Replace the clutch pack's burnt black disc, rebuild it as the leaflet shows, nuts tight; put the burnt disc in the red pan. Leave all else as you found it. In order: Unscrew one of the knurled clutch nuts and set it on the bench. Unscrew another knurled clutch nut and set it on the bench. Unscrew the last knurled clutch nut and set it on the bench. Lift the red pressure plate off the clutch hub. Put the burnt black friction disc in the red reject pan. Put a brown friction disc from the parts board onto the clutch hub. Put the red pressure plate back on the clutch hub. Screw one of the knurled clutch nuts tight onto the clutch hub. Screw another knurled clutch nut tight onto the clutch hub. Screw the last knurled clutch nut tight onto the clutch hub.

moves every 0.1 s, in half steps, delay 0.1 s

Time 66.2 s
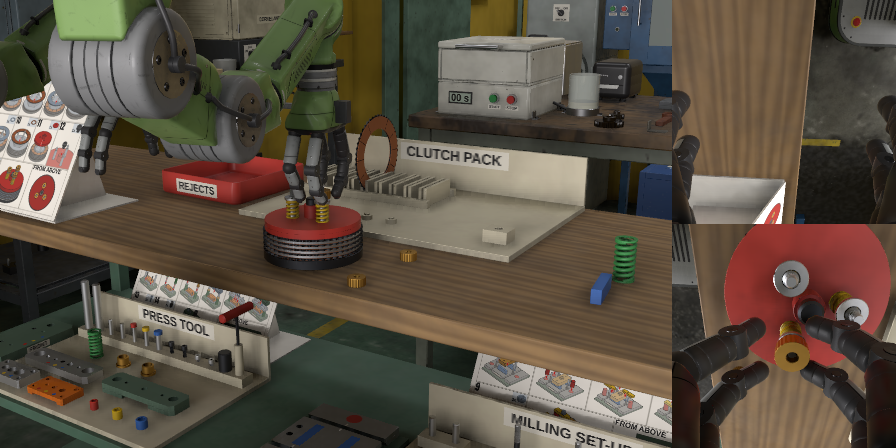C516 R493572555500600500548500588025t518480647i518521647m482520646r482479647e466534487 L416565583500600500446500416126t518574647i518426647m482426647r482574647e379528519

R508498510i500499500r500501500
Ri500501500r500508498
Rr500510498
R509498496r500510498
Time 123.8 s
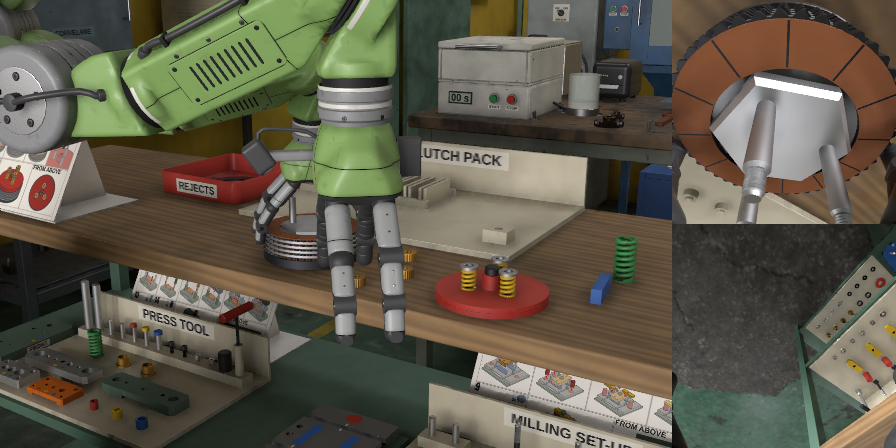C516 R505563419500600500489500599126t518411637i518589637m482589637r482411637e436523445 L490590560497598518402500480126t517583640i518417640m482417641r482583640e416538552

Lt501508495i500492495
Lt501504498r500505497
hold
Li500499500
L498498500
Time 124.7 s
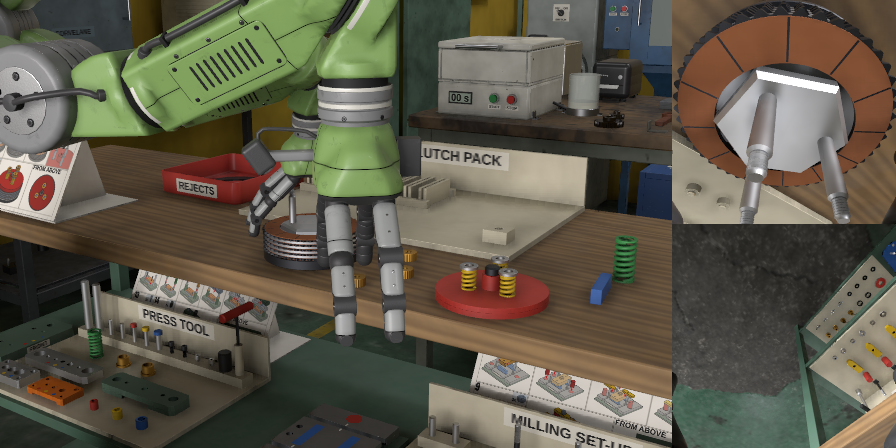C516 R505563419500600500489500599126t518411637i518589637m482589637r482411637e436523445 L490587560497598518402501480126t518591635i518409636m482410636r482591636e416537552

L499458494
L501448484496500501500
L508442461490500500500
L514440435484500497500
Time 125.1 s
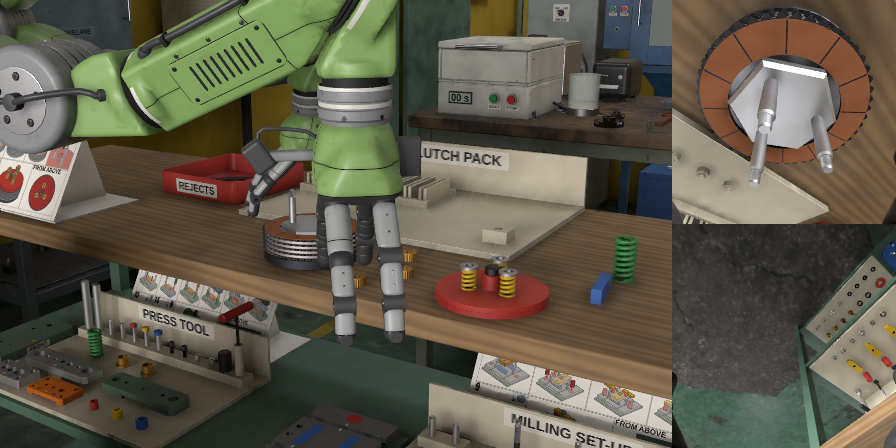C516 R505563419500600500489500599126t518411637i518589637m482589637r482411637e436523445 L491577556497599515402500480126t518591635i518409636m482410636r482591636e417531552

L517440420482500496500
L515444419480500496500
L512452431482500496500e523472488
L509462447486500499500e519486490
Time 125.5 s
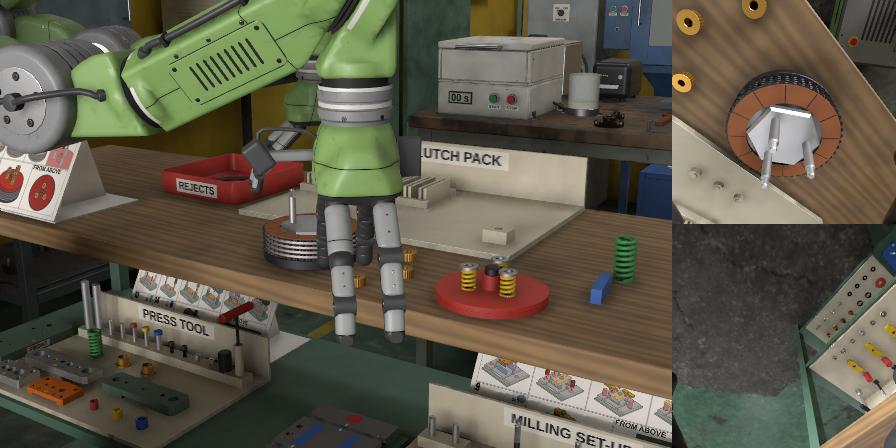C516 R505563419500600500489500599126t518411637i518589637m482589637r482411637e436523445 L494566539500600503402501480126t518591635i518409636m482410636r482591636e421524549

L504478470e514494493
Le505498497
L498500500498500500500
hold
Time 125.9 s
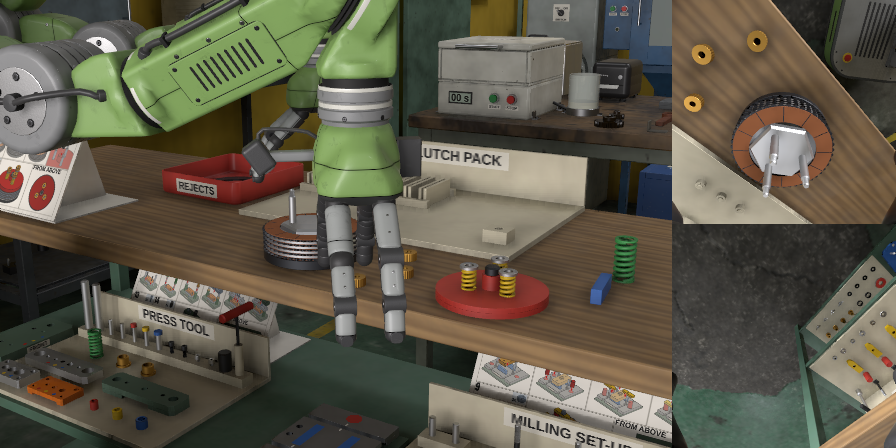C516 R505563419500600500489500599126t518411637i518589637m482589637r482411637e436523445 L495563535500600500402500480126t518591635i518409636m482410636r482591636e423523549

hold
B500498505
B499495514
B498490525
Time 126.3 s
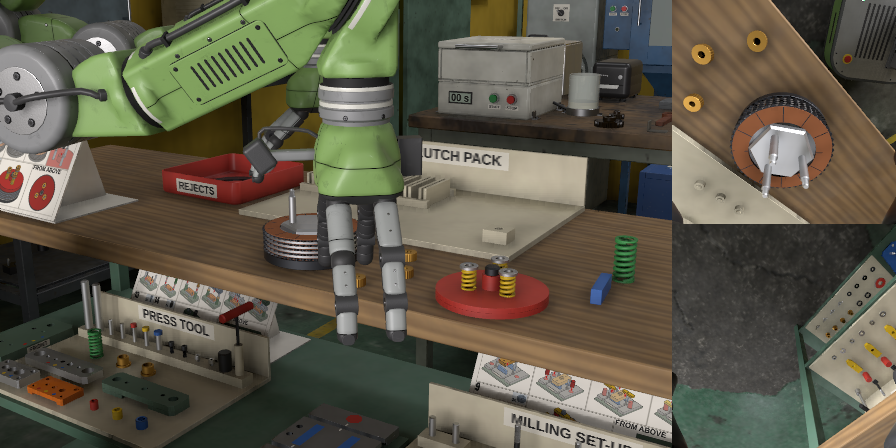C516 R506563420500600500488500599126t518411637i518589637m482589637r482411637e437523445 L495563536500600500402500478126t518591635i518409636m482410636r482591636e422523548

L498498500 B497486536
B496482546
B495478555
B495474563
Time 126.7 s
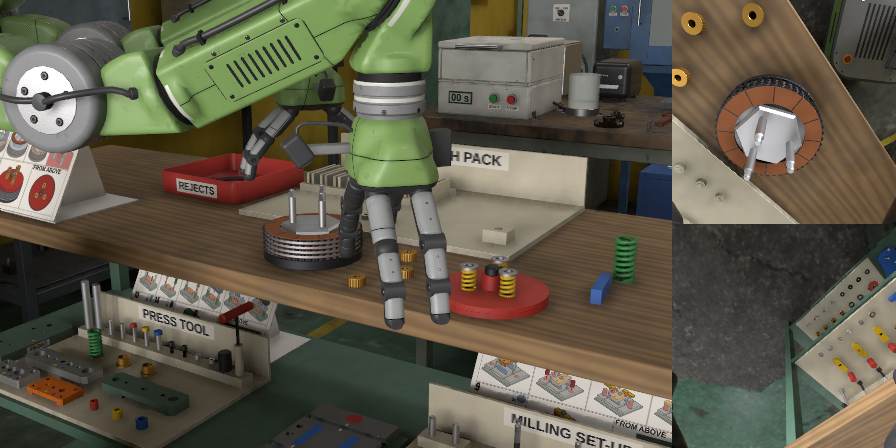C516 R515563429500600500476500597126t518411637i518589637m482589637r482411637e443523445 L489563543500600500406500466126t518591635i518409636m482410636r482591636e415523546

B495472570
B495470576
B494468581
B494467583
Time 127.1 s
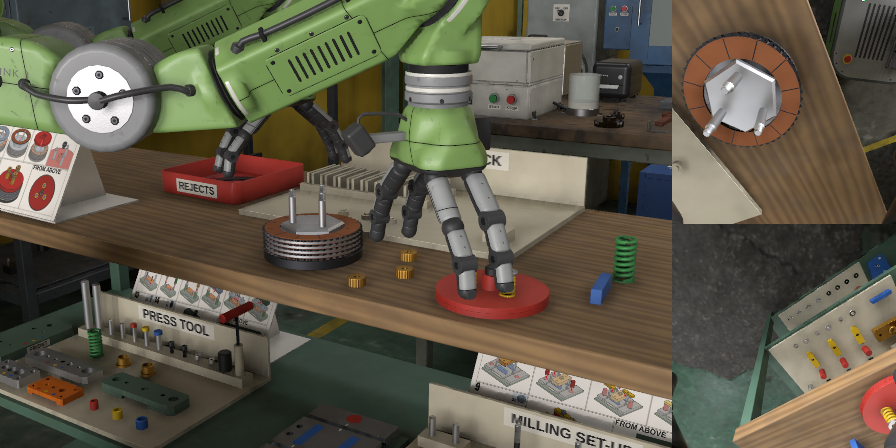C516 R527563447500600500455500590126t518411637i518589637m482589637r482411637e453523446 L477563552500600500415500447126t518591635i518409636m482410636r482591636e405523539

B495467584
B495467583
B495468581
B494470577
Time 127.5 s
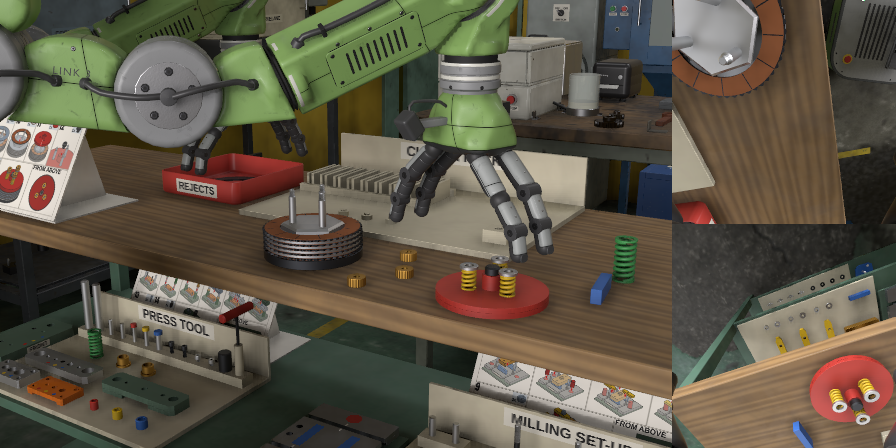C516 R536563469500600500436500576126t518411637i518589637m482589637r482411637e464523451 L463563559500600500430500429126t518591635i518409636m482410636r482591636e395523530

B495472573
B495474567
B496477558
B496480549
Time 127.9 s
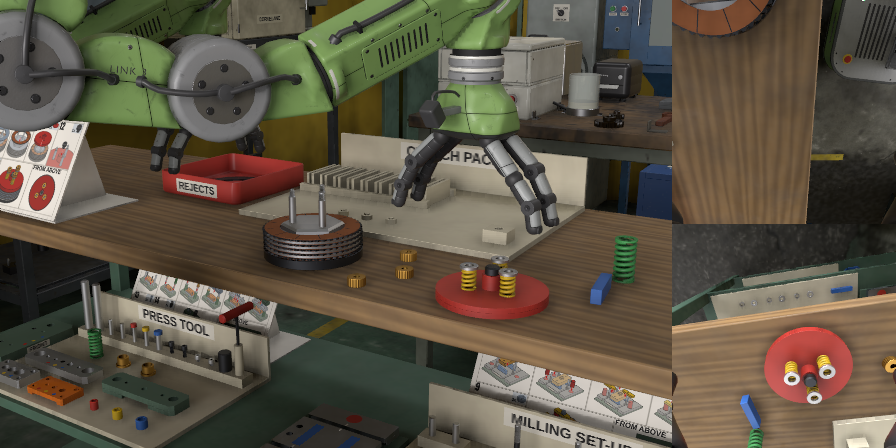C516 R539563488500600500422500563126t518411637i518589637m482589637r482411637e472523457 L450563563500600500445500416126t518591635i518409636m482410636r482591636e389523521

B497484540
B497489529
B498493518
hold
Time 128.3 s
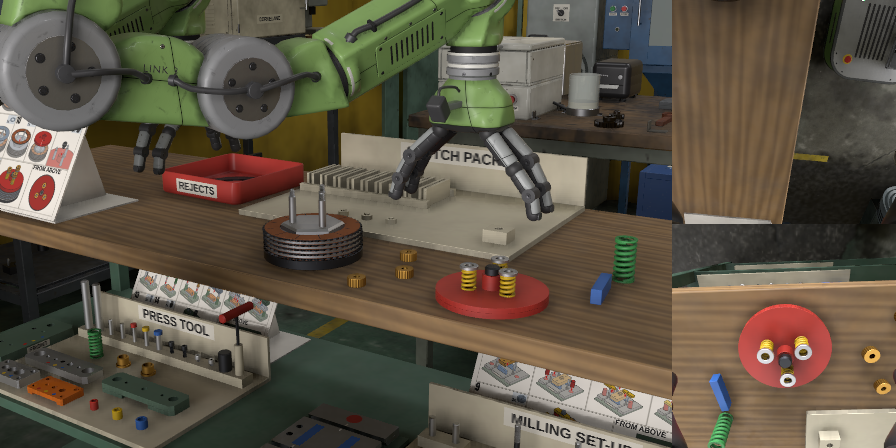C516 R539563497500600500417500555126t518411637i518589637m482589637r482411637e475523460 L444563563500600500453500412126t518591635i518409636m482410636r482591636e387523516

hold
hold
hold
hold
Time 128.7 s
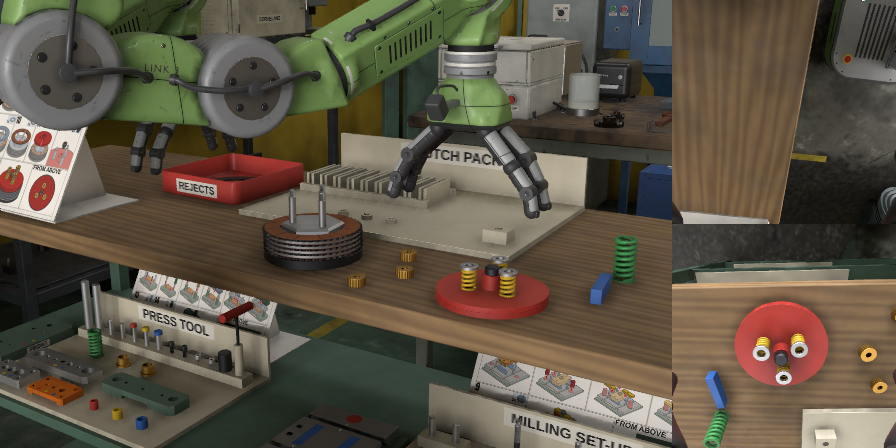C516 R539563497500600500417500555126t518411637i518589637m482589637r482411637e475523460 L443563563500600500453500412126t518591635i518409636m482410636r482591636e387523516

R500502500 L496498499
R506518509 L480500510
R514538521 L458502526
R524562534 L436506544
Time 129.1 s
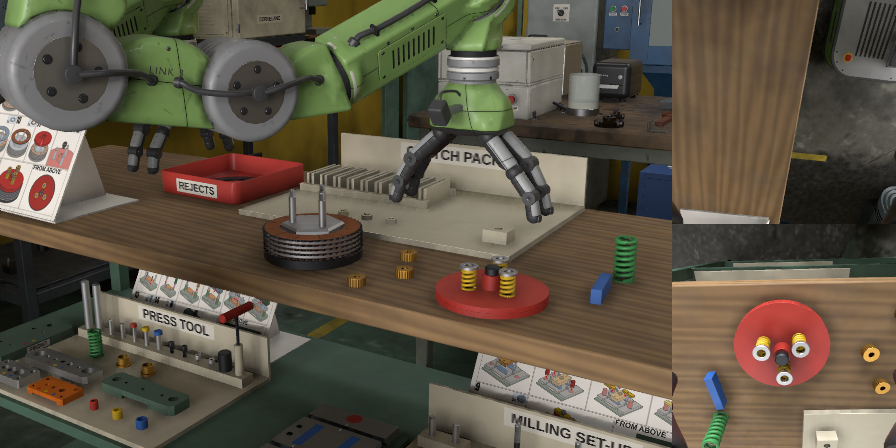C516 R541567499500600500417500555126t518411637i518589637m482589637r482411637e477525461 L440563566500600500453500412126t518591635i518409636m482410636r482591636e385523516

R530578543 L420506553
R530582543 L412508557
R525578536e514520513 L415506556e481516514
R519570526 L427504546
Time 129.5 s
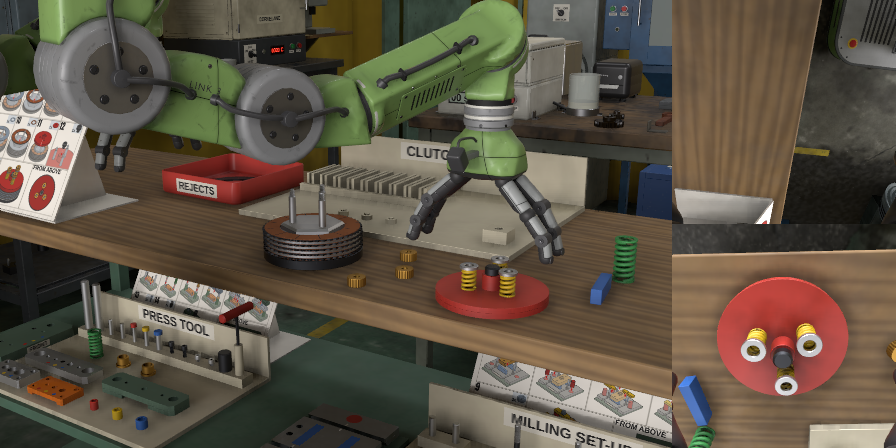C516 R547583507499600499416500555126t518411637i518589637m482589637r482411637e483531466 L423565578501600499453500412126t518591635i518409636m482410636r482591636e380525518

R514562519 L444502535
R510554512 L468502518
R506548509 L487500505
R503528505
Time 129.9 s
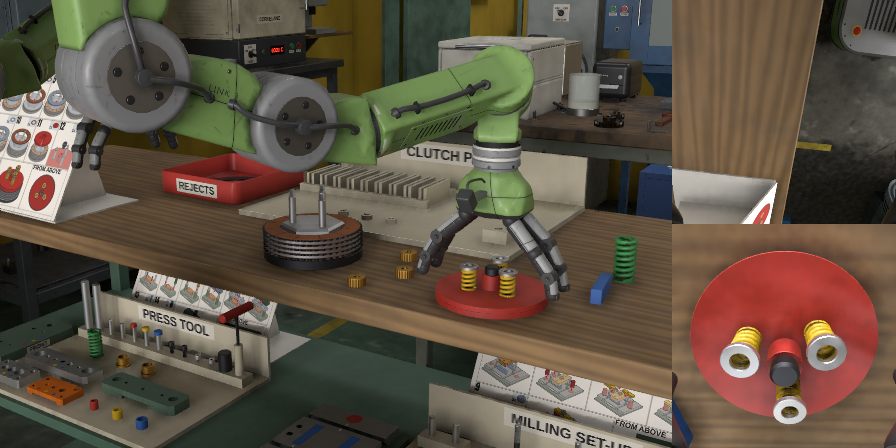C516 R550595511499600499417500555126t518411637i518589637m482589637r482411637e486534469 L416565583501600499453500412126t518591635i518409636m482410636r482591636e379526519

hold
R498500500
Re498512498
hold
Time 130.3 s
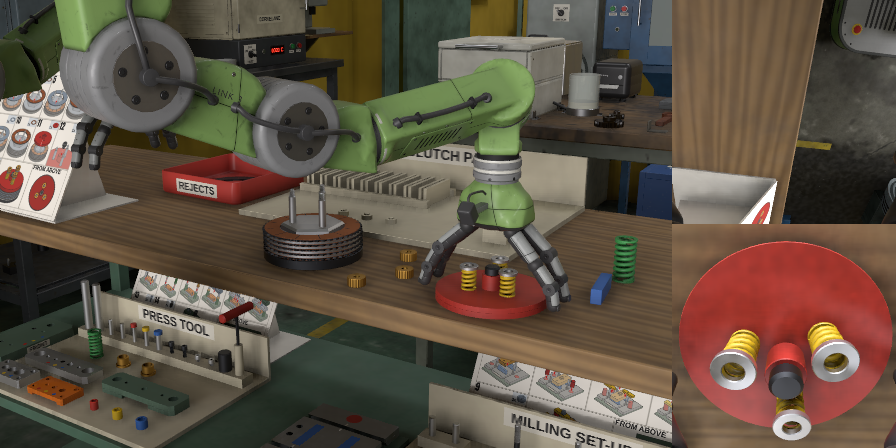C516 R550597511500600500417500555126t518411637i518589637m482589637r482411637e486535469 L416565583500600500453500412126t518591635i518409636m482410636r482591636e379526519

hold
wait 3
R500498500 L496500501
hold
hold
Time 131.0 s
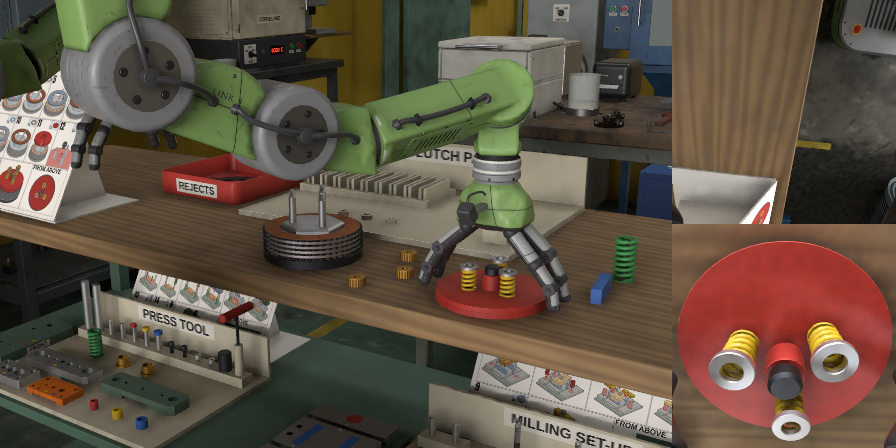C516 R551597511500600500417500555126t518411637i518589637m482589637r482411637e486535469 L416565583500600500453500412126t518591635i518409636m482410636r482591636e379527519

R498498498
L498498498
Rt500506504i500494504m500496503r500506504
R496496499t500512508i500488508m500490507r500512508
Rt500512508i500488508m500489507r500512508
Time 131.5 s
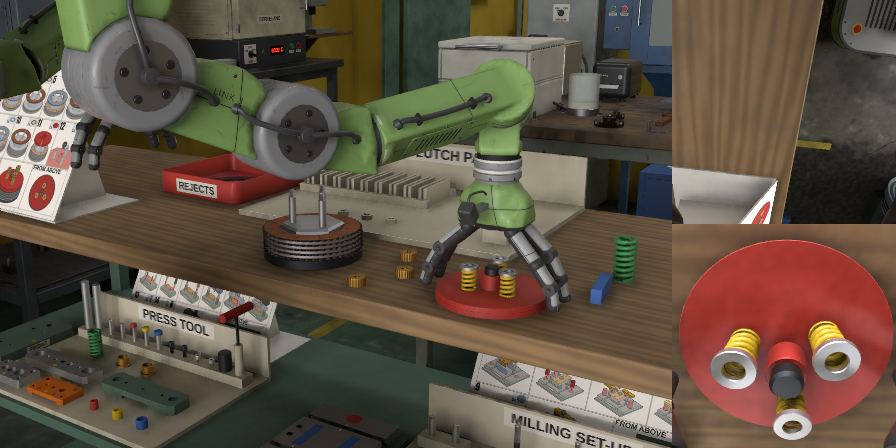C516 R550597511500600500417500555126t518416641i518585640m482586639r482415640e486535469 L416565583500600500453500412126t518591635i518409636m482410636r482591636e379527519

Rt500511506i500488507m500489507r500512507
R498498500t500509503i500487504m500489505r500512504
Rt500497498i500498501m500501500r500502501
R498500500t500506501i500483505m500486504r500516505
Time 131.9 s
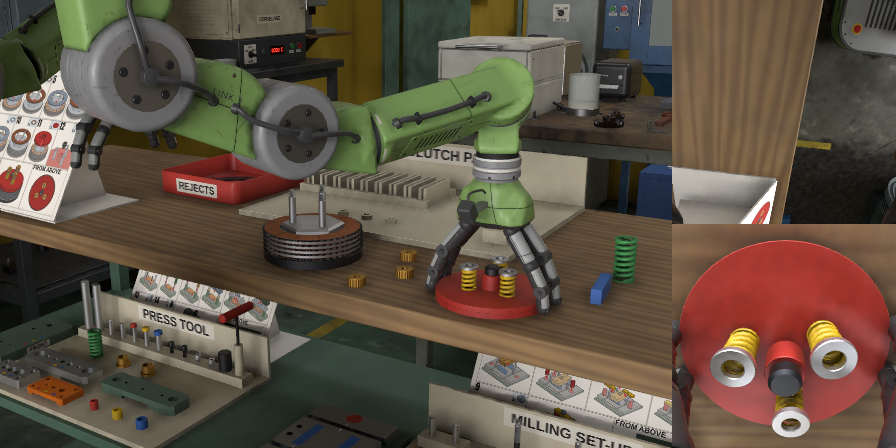C516 R550596511500600500417500555126t519423645i518578644m482578644r482422644e486535469 L416565583500600500453500412126t518591635i518409636m482410636r482591636e379527519

Rt500518505i500467508m500470507r500533508
Rt500527507i500455508m500458508r500546508
Rt500526506r500546507
Rm500461507
hold
R498494500
R498484500
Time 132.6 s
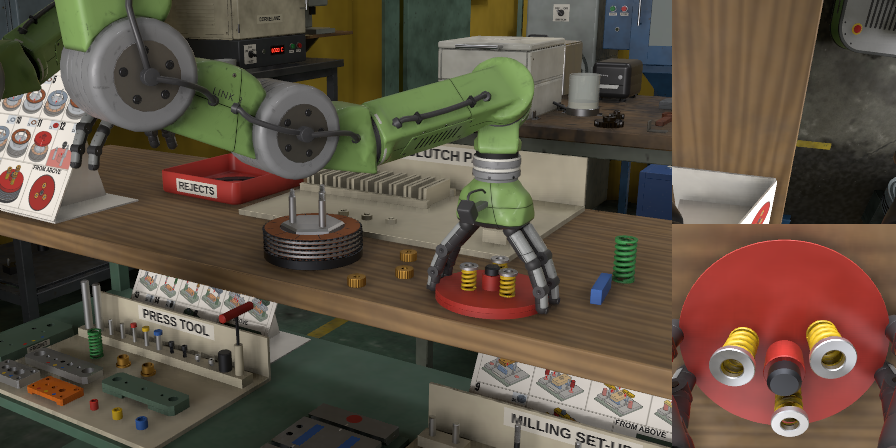C516 R550596511500600500416500555126t519425645i518576645m482576645r482424645e486535469 L416565583500600500453500412126t518591635i518409636m482410636r482591636e379527519

R498462500
R500432500
R498410500
R496392501
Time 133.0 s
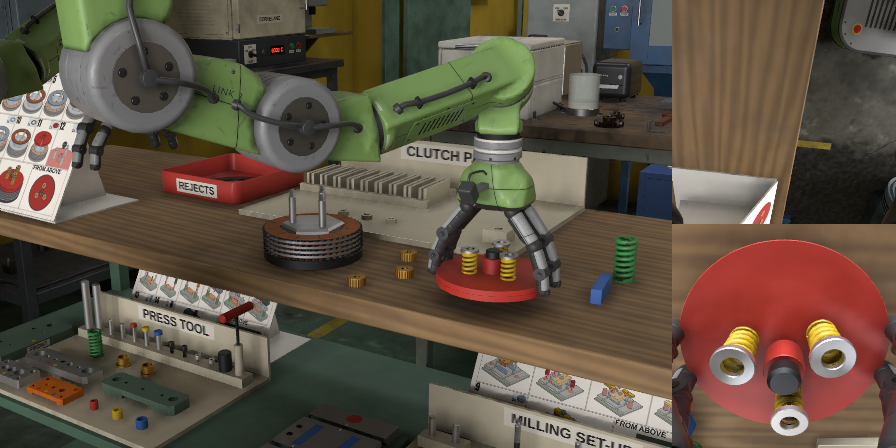C516 R550586511500600500417500555126t519425645i518576645m482576645r482424645e486532469 L416565583500600500453500412126t518591635i518409636m482410636r482591636e379526519

R484392509
R468404526
R446430542
R429458555t498526506i501457507m501462507r501544507
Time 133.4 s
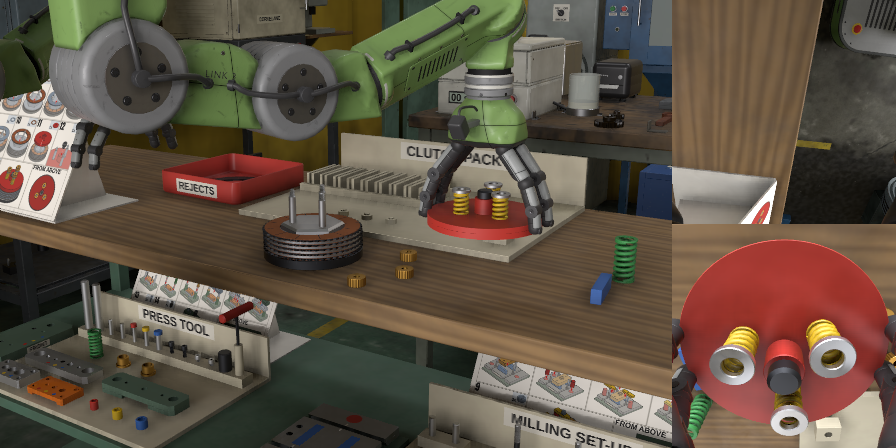C516 R545568516500600500417500555126t519425645i518576645m482576645r482424645e484524471 L416565583500600500453500412126t518591635i518409636m482410636r482591636e379526519

R418480560
R415490564
R417492564
R417496562
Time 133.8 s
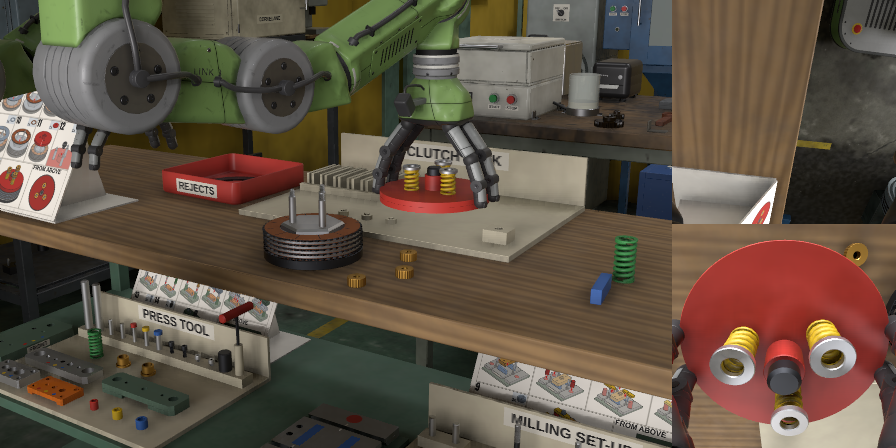C516 R530566528500600500417501555126t519425645i518576645m482576645r482424645e479524474 L416565583500600500453500412126t518591635i518409636m482410636r482591636e379526519

R417494562
R417494562
R417494562
R417494562
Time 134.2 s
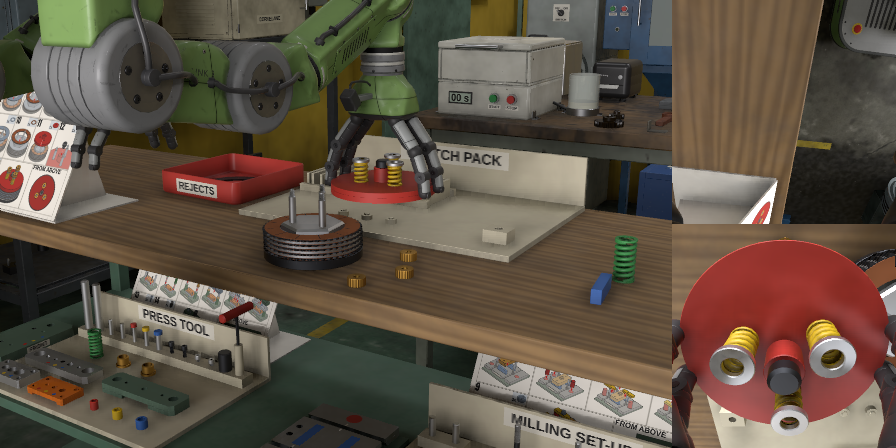C516 R512566543500600499417501555126t519425645i518576645m482576645r482424645e472526480 L416565583500600500453500412126t518591635i518409636m482410636r482591636e379526519

R417494562
R418494560
R425498554t499527506i501457507m501463507r501544507
R440506545
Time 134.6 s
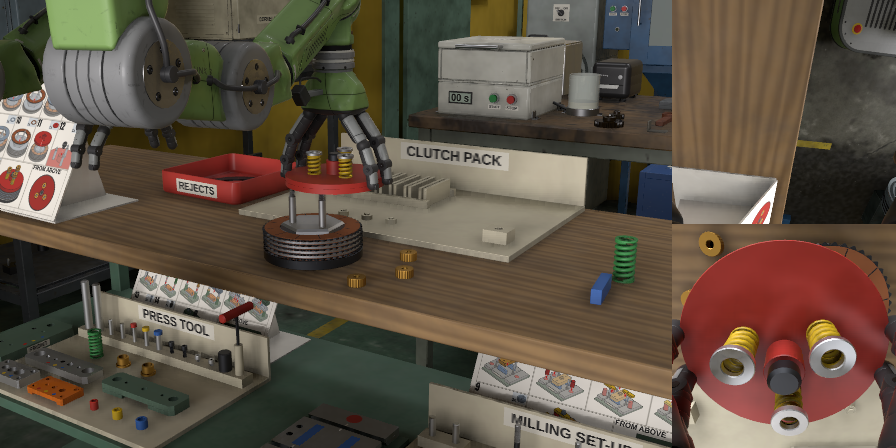C516 R497566554500600499417501555126t519425645i518576645m482576645r482424645e468526486 L416565583500600500453500412126t518591635i518409636m482410636r482591636e379527519

R459508528
R481502512
hold
hold
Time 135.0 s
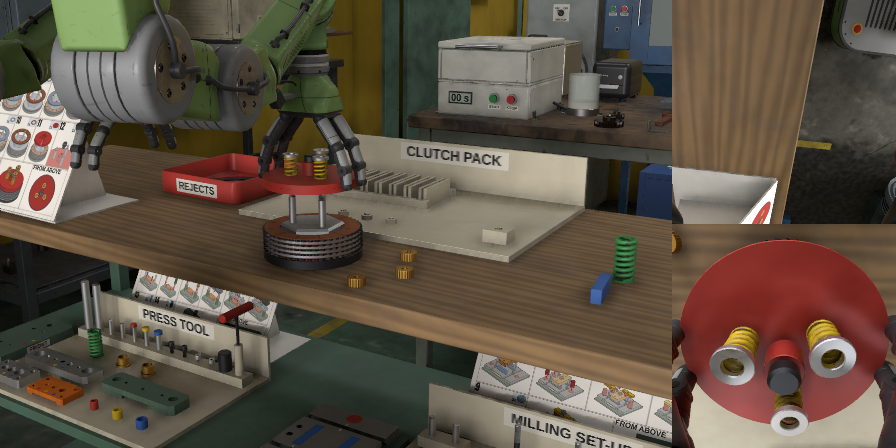C516 R490568560500600499417500555126t519425645i518576645m482576645r482424645e465527490 L415565583500600499453500412126t518591635i518409636m482410636r482591636e379527519

hold
R499494496
hold
R499498496500498500500i501457507m501463507r501544507
R499502494500496500500i501457507m501463507r501544507
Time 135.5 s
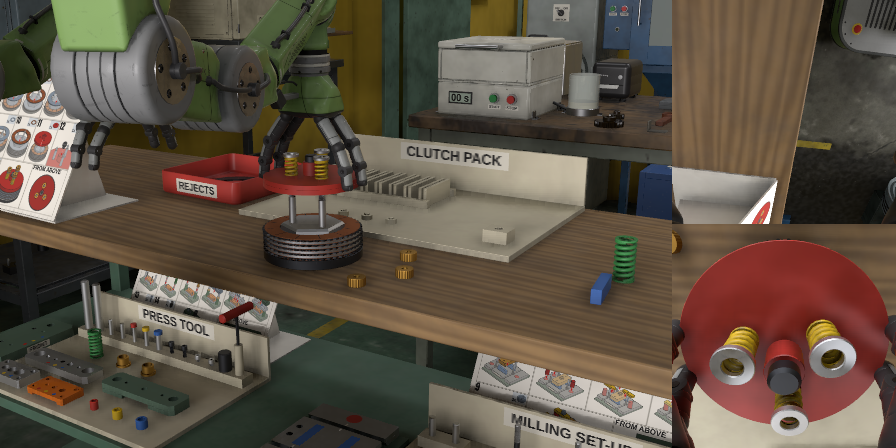C516 R490568560500600500417500555126t519425645i518576645m482576645r482424645e465527490 L415565583500600499453500412126t518591635i518409636m482410636r482591636e379526519

R501506494t498528506i501457507m501463507r501544507
R501506496i501457507m501464507r501544507
R498506498i501457507m501464507r501544507
R498506498i501457507m501464507r501544507
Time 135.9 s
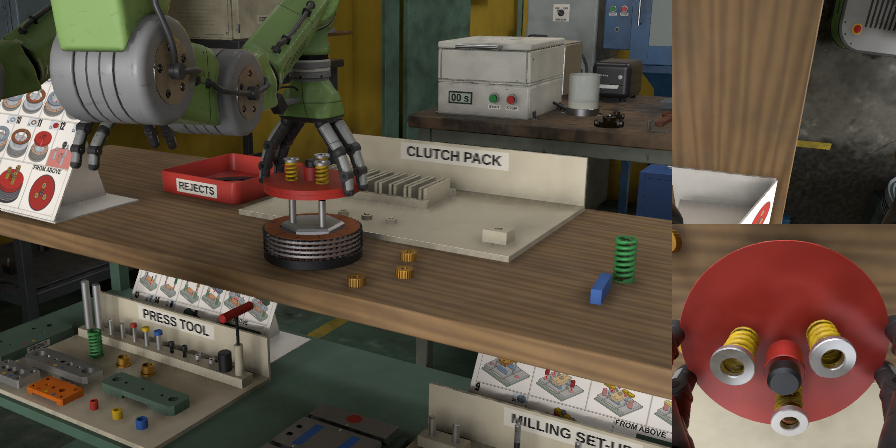C516 R491570559500600499416500554126t519425645i518576645m482576645r482424645e465529489 L415565583500600500453500412126t518591635i518409636m482410636r482591636e379526519

R498506498i501457507m501464507r501544507
R498506498i501457507m501464507r501544507
R498504498i501457507m501464507r501544507
R498506498i501457507m501464507r501544507
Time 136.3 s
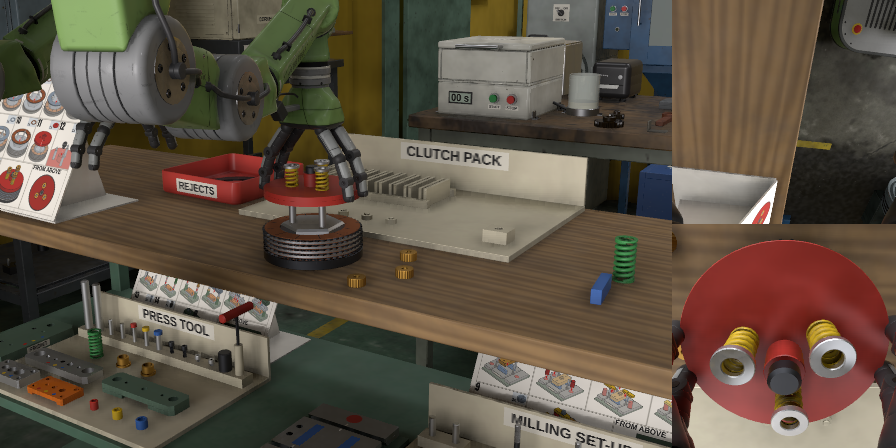C516 R490573559500600499416500554126t519425645i518576645m482576645r482424645e465530489 L415565583500600499453500412126t518591635i518409636m482410636r482591636e379527519

R499506496i501457507m501464507r501544507
R501506496i501457507m501464507r501544507
R500506498i501457507m501464507r501544507
R498506498i501457507m501464507r501544507
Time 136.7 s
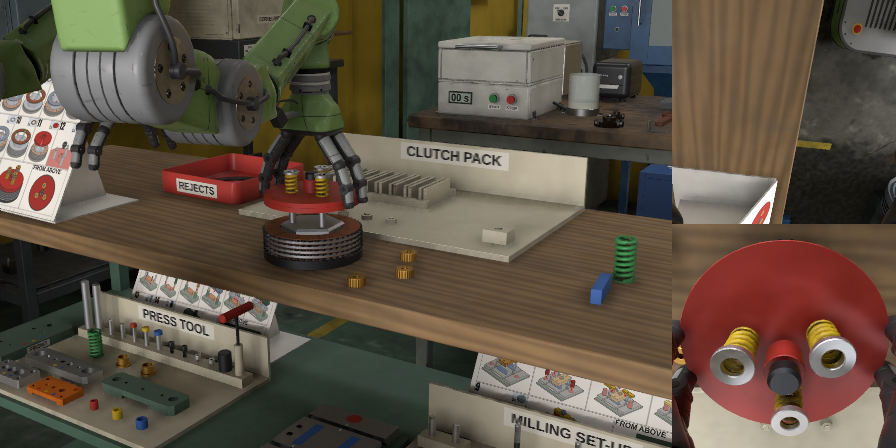C516 R490575559500600500416500554126t519425645i518576645m482576645r482424645e465531489 L415565583500600499453500412126t518591635i518409636m482410636r482591636e379526519

R498506498i501457507m501464507r501544507
R498506498i501457507m501464507r501544507
R498506498i501457507m501464507r501544507
R499506496i501457507m501464507r501544507
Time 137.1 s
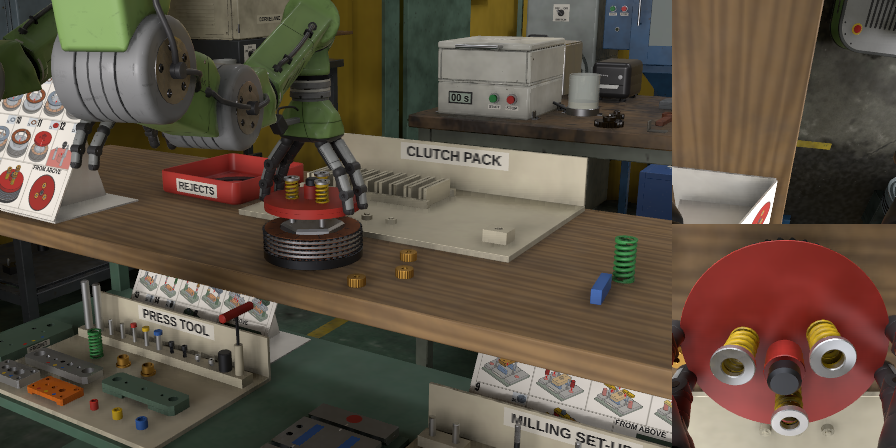C516 R490578559500600499416500554126t519425645i518576645m482576645r482424645e465533489 L416565583500600499453500412126t518591635i518409636m482410636r482591636e379527519

R501506496502498498500i501457507m501464507r502544507
R500506498i502457507m501464507r502544507
R498506498500500500500i502457507m501464507r502544507
R498506498t499529506i502457507m502465507r502544507
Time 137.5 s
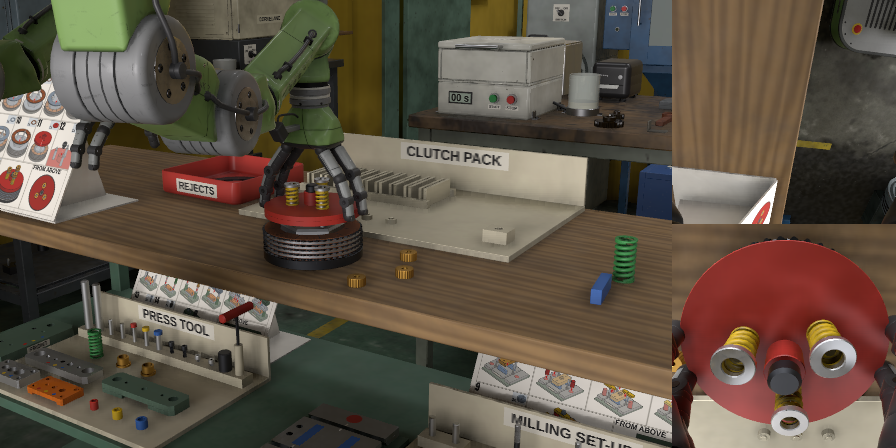C516 R490580559500600500415500553126t519425645i518576645m482576645r482424645e465534488 L415565583500600499453500412126t518591635i518409636m482410636r482591636e379527519

R498506498i502457507m502465507r502544507
R498506498i502457507m502465507r502544507
R499506496i502457507m502465507r502544507
R499506496i502457507m502465507r502544507
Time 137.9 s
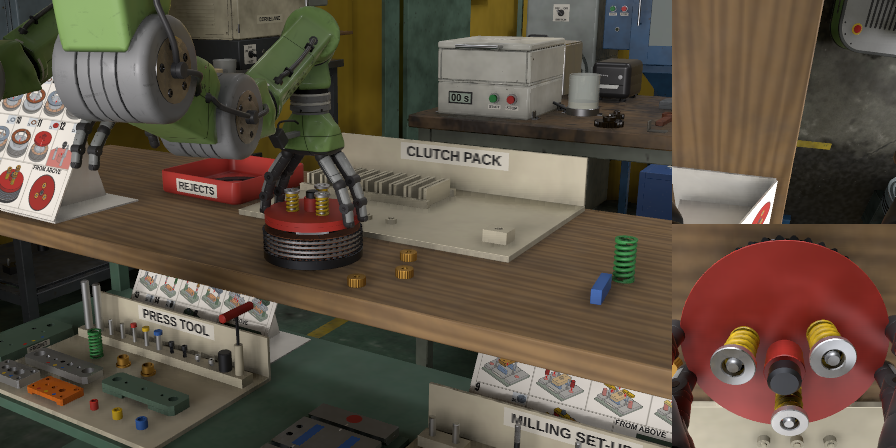C516 R490582559500600500415500553126t519425645i518576645m482576645r482424645e465535488 L416565583500600499453500412126t518591635i518409636m482410636r482591636e379527519

R500506498i502457507m502465507r502543507
R500504498i502457507m502465507r502543507
R498502498i502457507m502465507r502543507
Ri502457507m502465507r502543507
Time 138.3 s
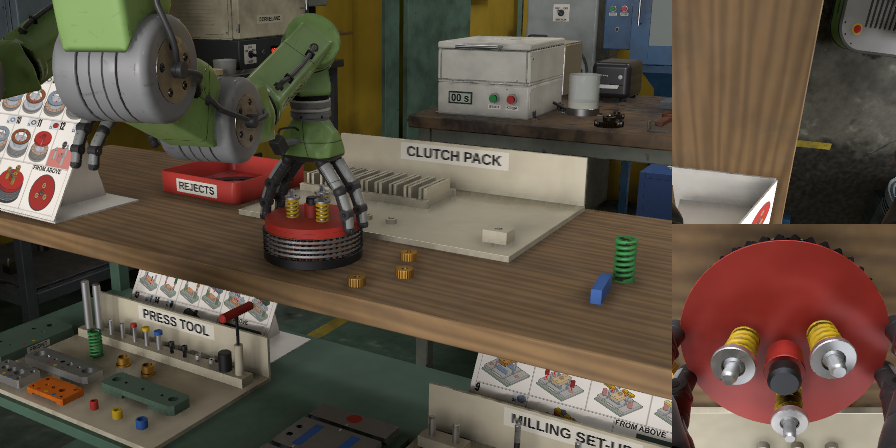C516 R490585559500600500415500553126t519425645i518576645m482576645r482424645e465536488 L415565583500600500453500412126t518591635i518409636m482410636r482591636e379526519

Rt498529506i502457507m502465507r502543507
Ri502457507m502465507r502543507
R498500498t499522505i501468507m501474506r501533507
Rt500507502i500489504m500491503r500511504
Rt500499500i500501500m500501500r500499500
Ri500501499r500499499
Rt500498500i500501499m500501500r500499499
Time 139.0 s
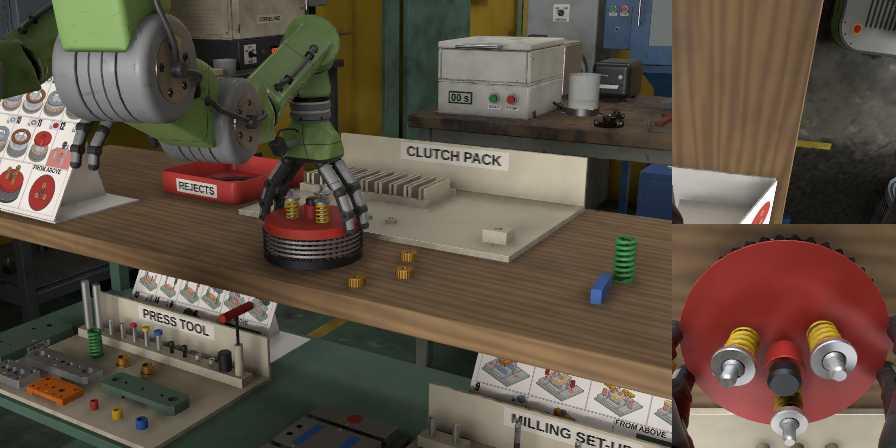C516 R490585559500600500415500553126t519423645i518578644m482578644r482422644e465536488 L415565583500600500453500412126t518591635i518409636m482410636r482591636e379527519

Rt500499500i500501499m500501500r500499499
Rt500494497i500506497m500506497r500495497
Rt500489492i500512492m500510493r500487491
Rr500487491
Rt500495496i500507495m500505496r500493495
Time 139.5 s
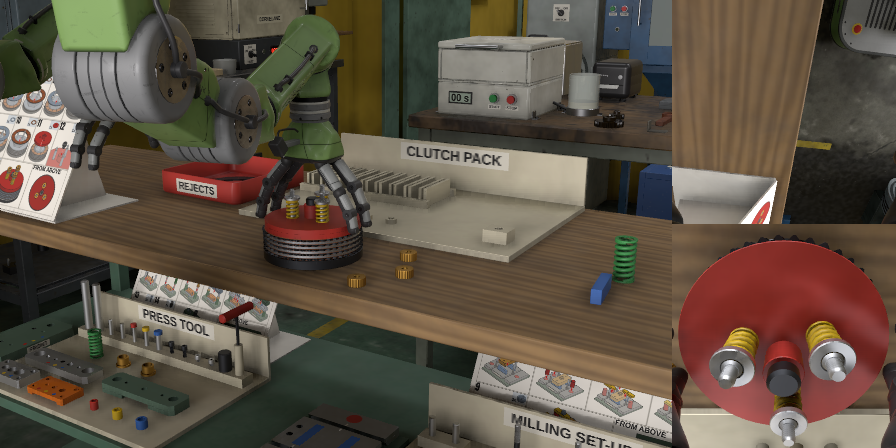C516 R490585559500600500415500553126t519412638i518588638m482586639r482412637e465536488 L415565583500600500453500412126t518591635i518409636m482410636r482591636e379527519

Ri500501499r500499500
Ri500498501r500503502
hold
R501498496i500499501
hold
